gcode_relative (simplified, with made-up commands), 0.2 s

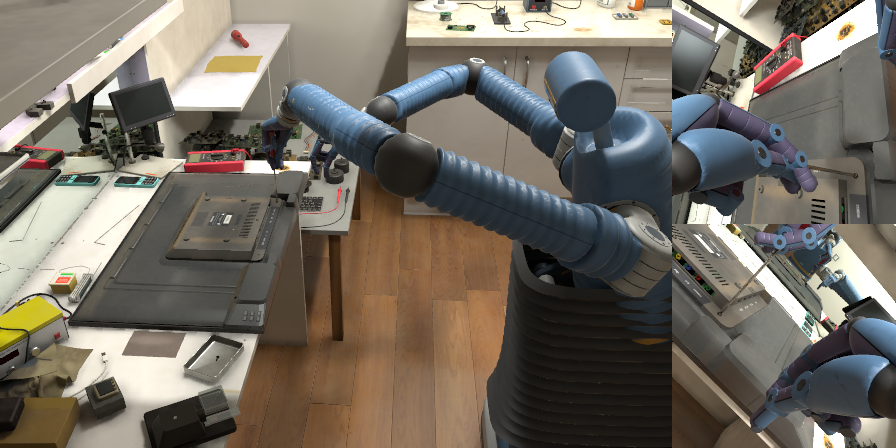R 772 -268 86, 34 5 -94, 93 13 35, 1, tips 16 30 144, 15 57 142, 6 35 83, -9 31 70. L 873 -137 169, 14 12 -98, -62 78 1, 0, tips 17 -51 142, 24 -37 140, 7 -47 143, -9 -36 58. Camera 532 1428 952, 10 -85 -52, -99 -10 -3

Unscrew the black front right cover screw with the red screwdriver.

T1 G91 G1 X0.0 Y-0.3 Z0.0 A0.0 B0.0 C0.0 S1.6
T2 G91 G1 X-5.1 Y-5.5 Z-0.1 A0.0 B0.2 C19.0 S0.0
T2 M100 (thumb) 0.8 0.0 0.9
T2 M100 (middle) -0.1 0.9 -1.2
